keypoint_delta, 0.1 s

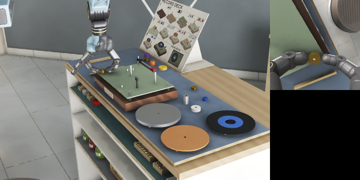R -171 720 1736, 0 100 0, -100 0 9, 27, tips 0 -27 158, 30 123 159, 0 24 160, -30 124 158. Base. Camera 795, -2 42 91, 100 4 0

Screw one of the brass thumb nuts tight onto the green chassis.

R500500500492500510508500490t500505500i500501499m500495500r500501499 B500500500
